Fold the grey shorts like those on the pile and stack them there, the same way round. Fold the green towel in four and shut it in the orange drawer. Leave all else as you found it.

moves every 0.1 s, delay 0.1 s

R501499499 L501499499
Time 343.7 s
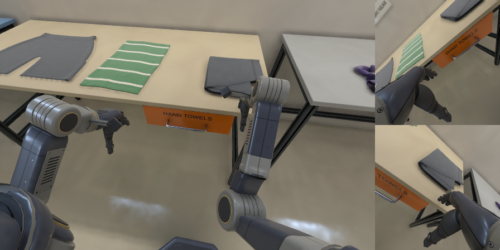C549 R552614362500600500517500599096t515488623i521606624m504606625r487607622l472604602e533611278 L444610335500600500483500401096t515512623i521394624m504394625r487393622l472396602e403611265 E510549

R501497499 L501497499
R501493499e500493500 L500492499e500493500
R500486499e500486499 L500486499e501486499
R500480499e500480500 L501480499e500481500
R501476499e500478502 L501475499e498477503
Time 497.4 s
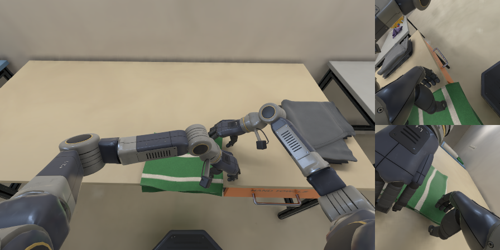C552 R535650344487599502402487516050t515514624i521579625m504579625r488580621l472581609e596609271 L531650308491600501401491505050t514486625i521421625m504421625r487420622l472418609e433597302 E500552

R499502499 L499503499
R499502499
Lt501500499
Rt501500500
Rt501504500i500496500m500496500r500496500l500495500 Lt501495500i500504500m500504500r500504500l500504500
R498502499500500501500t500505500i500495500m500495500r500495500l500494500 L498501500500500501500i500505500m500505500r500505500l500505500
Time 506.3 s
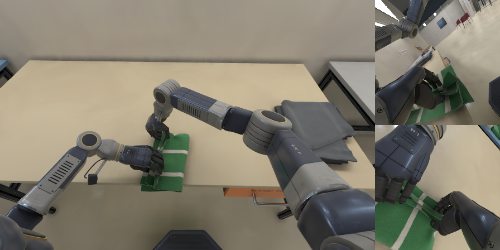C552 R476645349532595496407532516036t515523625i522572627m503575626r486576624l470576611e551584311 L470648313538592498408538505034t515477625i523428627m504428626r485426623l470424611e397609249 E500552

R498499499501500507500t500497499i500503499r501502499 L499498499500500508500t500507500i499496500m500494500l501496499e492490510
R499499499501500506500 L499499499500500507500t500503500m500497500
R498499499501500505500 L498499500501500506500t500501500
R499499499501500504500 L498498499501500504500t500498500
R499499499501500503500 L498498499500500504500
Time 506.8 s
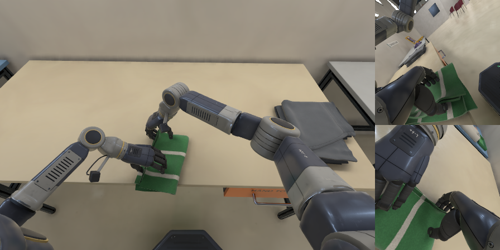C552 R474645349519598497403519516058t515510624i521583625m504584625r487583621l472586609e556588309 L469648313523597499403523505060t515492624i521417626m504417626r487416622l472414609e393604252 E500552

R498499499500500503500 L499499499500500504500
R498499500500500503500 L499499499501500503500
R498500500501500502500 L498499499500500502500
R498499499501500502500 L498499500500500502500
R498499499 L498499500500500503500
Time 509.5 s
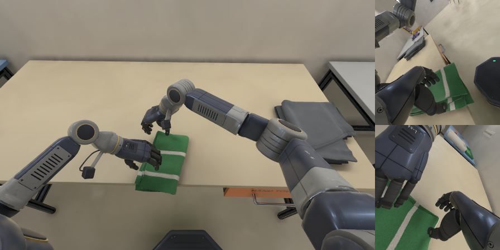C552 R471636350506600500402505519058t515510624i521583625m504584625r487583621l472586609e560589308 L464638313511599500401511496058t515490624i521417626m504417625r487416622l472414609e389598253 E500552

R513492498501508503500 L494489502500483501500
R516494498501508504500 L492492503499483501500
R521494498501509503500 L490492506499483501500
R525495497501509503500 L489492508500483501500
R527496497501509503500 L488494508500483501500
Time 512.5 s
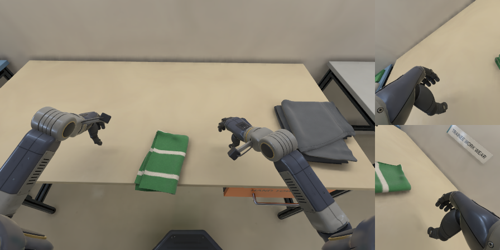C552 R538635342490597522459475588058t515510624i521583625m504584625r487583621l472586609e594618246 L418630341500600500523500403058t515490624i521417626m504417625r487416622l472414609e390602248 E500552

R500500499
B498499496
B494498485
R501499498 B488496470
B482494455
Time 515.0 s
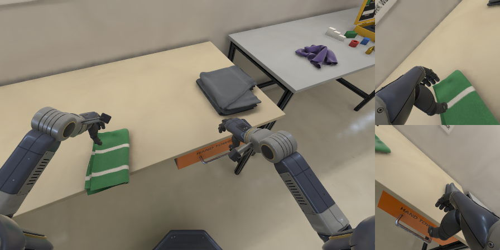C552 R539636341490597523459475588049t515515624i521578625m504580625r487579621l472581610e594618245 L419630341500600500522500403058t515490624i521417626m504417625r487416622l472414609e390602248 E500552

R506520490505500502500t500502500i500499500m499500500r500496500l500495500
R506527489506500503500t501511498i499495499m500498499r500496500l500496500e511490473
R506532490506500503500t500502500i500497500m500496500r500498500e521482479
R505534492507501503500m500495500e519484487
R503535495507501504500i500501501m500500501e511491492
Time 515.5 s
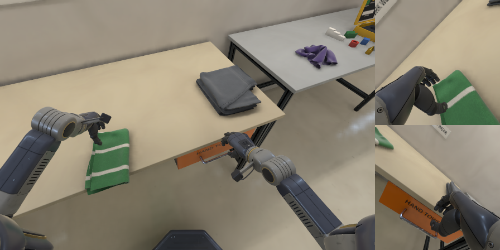C552 R542650337485593534461463585027t515527624i521568625m504570625r487569621l472571609e598615231 L418630341500600500522500403058t515490624i521417626m504417625r487416622l472414609e390602248 E500552

R501535499506500504500t501511498i500495499m500498499
R499533503506500503500t500499500i499500500m500499500
R497529505505501502500t500506499i500496499m500497499
R497525506504501501500t499494501i500502500m500500501
R498518505503501501500i500502501
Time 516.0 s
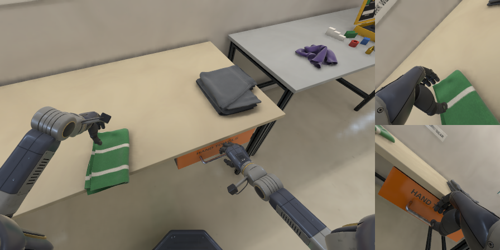C552 R541668338481588544465452580022t515530623i521566625m504568625r487569621l472571609e597615229 L418630341500600500522500403058t515490624i521417626m504417625r487416622l472414609e390602248 E500552

R499511504
R499505502
hold
hold
hold
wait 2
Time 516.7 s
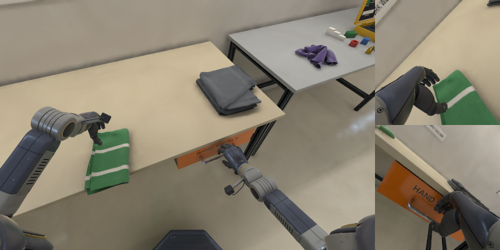C552 R540672340480587545465451580028t515525624i521569626m504569626r487569621l472571609e594617231 L418630341500600500522500403058t515490624i521417626m504417625r487416622l472414609e390602248 E500552

hold
R500500500
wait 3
R500499500 L500499498
R498499501501499500500 L498499498 B499500498
R496500502 L496500498500499500500 B499500495
R495500503500499500500 L494499497500498500500 B498500493
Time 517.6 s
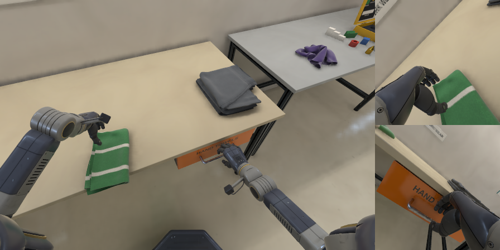C552 R540672341480587546465450579028t515525624i521569626m504569626r487569621l472571609e594617232 L418630341500600500522500403058t515490624i521417626m504417625r487416622l472414609e390602248 E500552

R492499504500498500500 L492499496500498500500 B497500491
R490499505500497500500 L491499495500498500500 B497500489
R489499506500497500500 L490499494500497500500 B497500487
R488500507500497501500 L488500494500497500500 B496500485
R486500508500497501500 L486500494500497500500 B495499483
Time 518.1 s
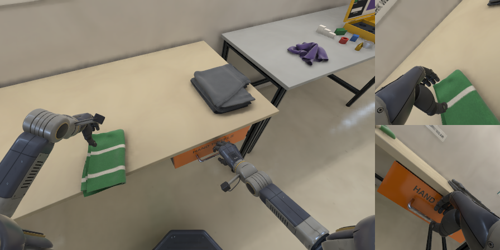C552 R535672344478587545461450578028t515525624i521569626m504569626r487569621l472571609e594618237 L413630339500600500527500404058t515490624i521417626m504417625r487416622l472414609e390602245 E500552

R484499508501497500500 L485499492500496500500 B495499482
R483499508501496500500 L484499491500496500500 B494500481
R482500509500496500500 L483499491500496500500e499497489 B494500479
R481499509500496500500 L482500491500495500500e499497489 B494500478
R480499509500495500500 L482500490500495500500e500499489 B494500478
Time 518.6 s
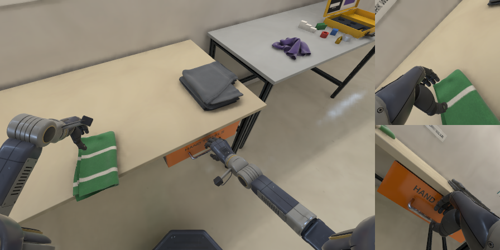C552 R526673349475587543456450575028t515525624i521569626m504569626r487569621l472571609e593619247 L404630335501600500534500406058t515490624i521417626m504417625r487416622l472414609e390602239 E500552

R480499509501495500500 L483499490500496500500 B493500477
R480499508501496500500 L482498489500496501500 B493500477
R479499508500496500500 L482499488500495501500 B493500477
R479499508500495500500 L483500488500495500500 B494499477
R480500507500495500500 L484500489500495500500 B494499478
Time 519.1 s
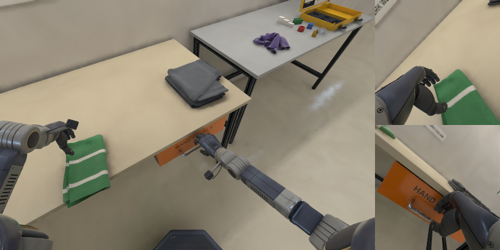C552 R514673354471587540450450571028t515525624i521569626m504569626r487569621l472571609e590619258 L394630330500600500542500409058t515490624i521417626m504417625r487416622l472414609e391602232 E500552

R481500507501496501500 L485499489500496500500 B494500479
R481499506501496501500 L485499488500496500500 B494500479
R482499504500496500500 L485499488500496500500e500497490 B494500480
R484499504500497500500 L487499489500496500500 B495500482
R485499504500497500500 L489499490500497500500 B496500484
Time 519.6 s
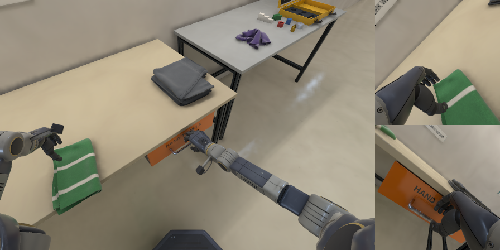C552 R503673358468587538444450566028t515525624i521569626m504569626r487569621l472571609e586617270 L385630324501600500549500413058t515490624i521417626m504417625r487416622l472414609e393603226 E500552

R486500504500497500500 L491499492500497500500 B496500485
R488499503501497500500 L492499493500497500500 B496500487
R490499501 L493499493500498501500 B497500489
R493499501500499500500 L494499494500498501500 B497499491
R494500501500499500500 L496499495 B498499493
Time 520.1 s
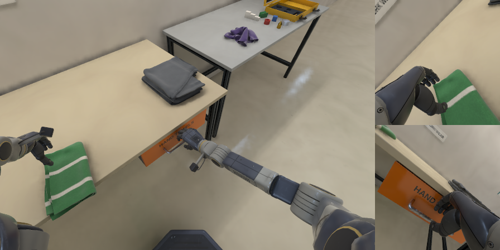C552 R495673360466587537440450563028t515525624i521569626m504569626r487569621l472571609e583615276 L380630320500600500554500416058t515490624i521417626m504417625r487416622l472414609e394602222 E500552

R497499500500499500500 L498499497 B499500496
hold
R500500500 L500500499
hold
R501499499
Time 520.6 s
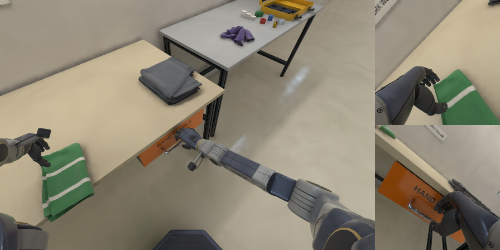C552 R493673360466587536439450562028t515525624i521569626m504569626r487569621l472571609e582615278 L378630319500600500555500417058t515490624i521417626m504417625r487416622l472414609e394603221 E500552

hold
hold
hold
R500501500
R499504501
R498507502
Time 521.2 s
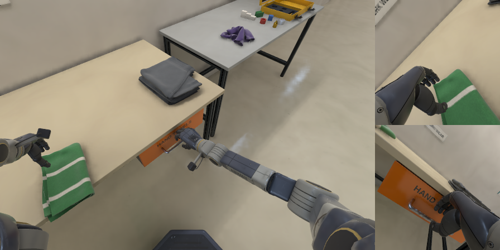C552 R493673361466587536440450562028t515525624i521569626m504569626r487569621l472571609e581615278 L379630319500600500555500416058t515490624i521417626m504417625r487416622l472414609e394603221 E500552

R497509503
R497511504
R497511504
R497511503
R498510503
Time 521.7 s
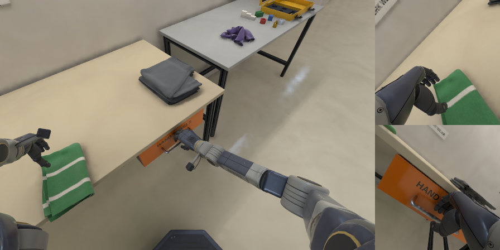C552 R491679363466587536439450562028t515525624i521569626m504569626r487569621l472571609e577615281 L379630319500600500555500416058t515490624i521417626m504417625r487416622l472414609e394603221 E500552

R498508502
R499505501
R500502500
hold
hold
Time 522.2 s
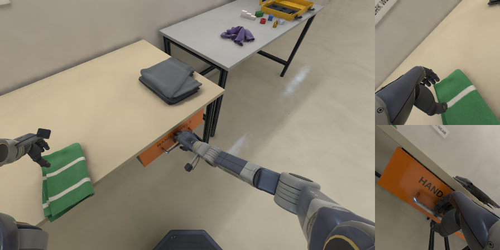C552 R490683364466587536440450562028t515525624i521569626m504569626r487569621l472571609e573615283 L379630319500600500555500416058t515490624i521417626m504417625r487416622l472414609e394603221 E500552

Rt500504500i500494499m500495499r500496500l500495500
Rm500494499
Rt500504501i500494500m500494500r500496500l500495500
Rt500504500i500496500m500495500r500496500l500494500
Rt500504500i500496500m500495500r500496500l500494500
Rt500505500i500495500m500495500r500496500l501494500
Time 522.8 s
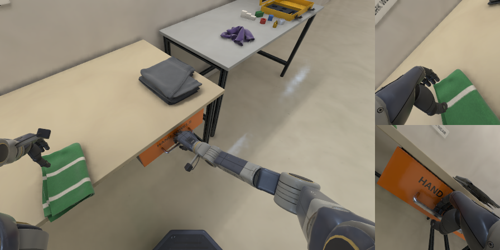C552 R490683364466587536440450562017t515530625i521562625m504562625r487564621l472564609e573615283 L379630319500600500555500416058t515490624i521417626m504417625r487416622l472414609e394603221 E500552

Rt500505500i500496500m500495500r500495500l501494500
Rt500505500i500495500m500495500r500496500l500494500
Rt500505500i500495500m500495500r500495500l500494500
Rt500505500i500495500m500495500r500495500l500500499
Rt500501500i500497500m500499500r500494500l501498499
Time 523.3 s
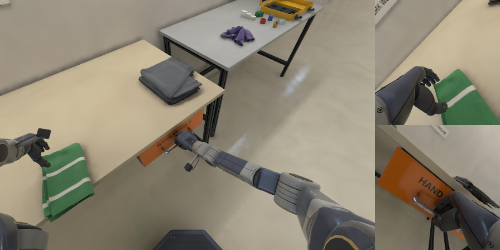C552 R490683364466587536440450562003t515537625i521555626m504554625r487557621l472556610e573615283 L379630319500600500555500416058t515490624i521417626m504417625r487416622l472414609e394603221 E500552

Rt501512495i500494497m500498498r500498499l501498499
Rt503523489i499488494m500496496r501496498l500498500
Rt504530485i499485492m500493496r501495498
Rt504527487r501496498l500497499
Rr501496498l500496499
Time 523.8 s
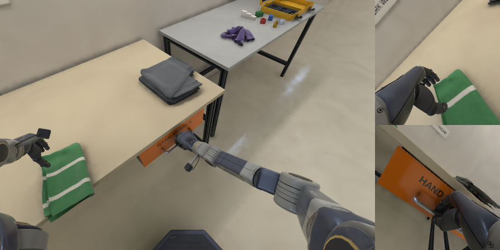C552 R490683364466587536439451562000t515541623i521552625m504551624r487555622l472557610e573614283 L379630318500600500555500416058t515490624i521417626m504417625r487416622l472414609e395603221 E500552

R502497497t503526488r501496498
R503497496m501496498
R504497495
R504497495
R505497493
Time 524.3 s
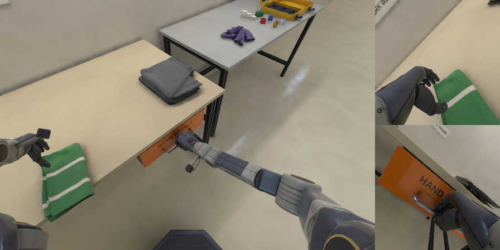C552 R491683363466587536439451562000t515541623i522552624m504551624r488554621l472556610e574615282 L379630318500600500555500416058t515490624i521417626m504417625r487416622l472414609e395603221 E500552

R507497492
R509497490
R510497489500501502500l501495499
R511497487
R513497486
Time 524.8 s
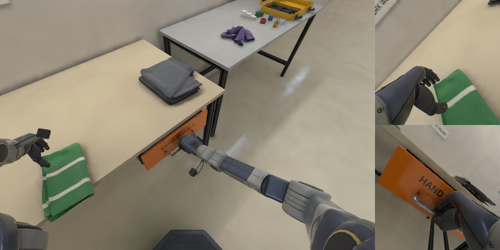C552 R495683359466587537439450562000t515541623i522552624m504551624r488554621l472557610e578616278 L379630318500600500555500416058t515490624i521417626m504417625r487416622l472414609e395603221 E500552

R514497484
R515497484
R515497484
R514497484
R515497484498500500500
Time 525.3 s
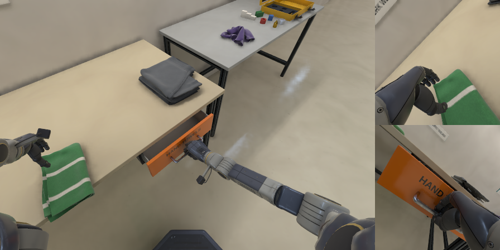C552 R502683351466587537439450562000t516541623i522552624m504551624r488554621l472556610e586617270 L379630318500600500555500416058t515490624i521417626m504417625r487416622l472414609e395603221 E500552

R515497484
R515497484498501500500
R515497484497501499500
R515497484
R515497484498501499500
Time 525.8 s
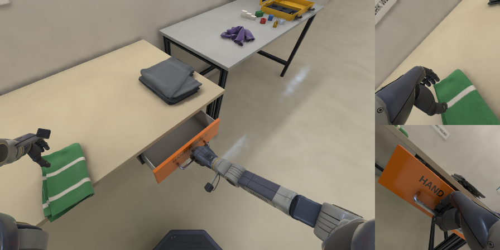C552 R510683343468589534438453563000t516541623i522552624m504551624r488554621l473556610e593615263 L379630318500600500555500416058t515490624i521417626m504417625r487416622l472414609e394603221 E500552

R514497484497501499500i498487494m500497498r500495498l501494498
R513497485
R512497487498500500500
R510497489498500499500
R509497491
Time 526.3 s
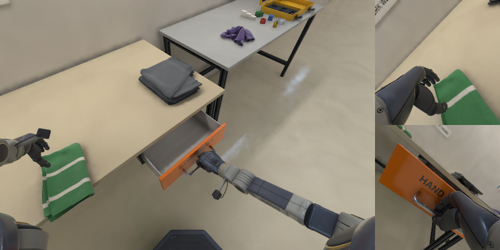C552 R517683336471590532436457564000t515540623i521552624m504551624r487554621l472556610e599613257 L378630318500600500555500416058t515490624i521417626m504417625r487416622l472414609e394603221 E500552

R507498492498501500500
R505498495
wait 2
Rm501497499r501494497
R501497498
R504497496
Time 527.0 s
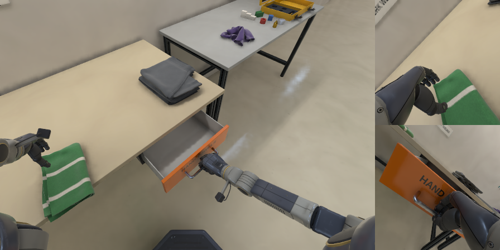C552 R519683333472591530436459565000t515540623i521552624m504551624r487554621l472556610e602611256 L378630319500600500555500416058t515490624i521417626m504417625r487416622l472414609e394603221 E500552

R506498494499501501500
R508498491498501500500
R510497489
R511497489498501500500
R510498489498501500500
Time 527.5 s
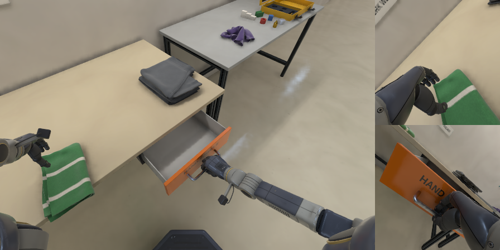C552 R522683330473592529435460565000t515540623i521552624m505551624r488554621l472556610e604610253 L378630318500600500555500416058t515490624i521417626m504417625r487416622l472414609e394603221 E500552

R509498490498501500500
R509497491498501500500
R508497491
R507498492499501500500i498488495m500498499
R505498495
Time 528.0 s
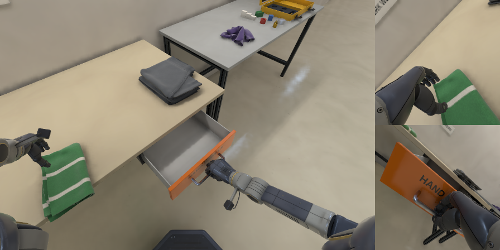C552 R527683325474593527435463566000t515540624i521552624m505551624r488554621l472556609e607607250 L378630318500600500555500416058t515490624i521417626m504417625r487416622l472414609e394603221 E500552

hold
hold
hold
R504497497498501501500i501488495
R507497494
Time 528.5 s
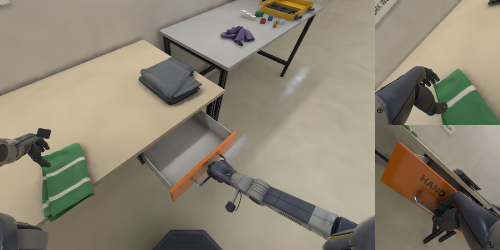C552 R528683324475593527434463566000t515540623i519552624m505551624r488554621l472555609e608607249 L378630319500600500555500416058t515490624i521417626m504417625r487416622l472414609e394603221 E500552

R508498492499501500500
R508498492499501500500
R508497492498501500500
R508497492
R508498492498502500500
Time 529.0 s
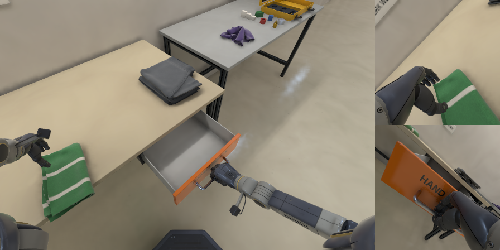C552 R532683320476594525434465566000t516540624i521552625m505551624r488554621l472555609e610604247 L378630319500600500555500416058t515490624i521417626m504417625r487416622l472414609e394603221 E500552

R508498492
R507498493t502526488m500499500r501494497
R506498495
R504498497498501500500
hold
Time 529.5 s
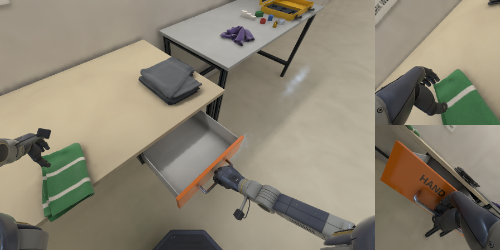C552 R534683317477594525434466567000t515540624i521552624m505551625r488554621l472555609e612602244 L378630319500600500555500416058t515490624i521417626m504417625r487416622l472414609e394603222 E500552

R502498499499501501500
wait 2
L500500501t500504500i500496500m500496500r500496500l500496500
L499502504499500499500
L498505507498500499500t500503500
L497507510498500499500
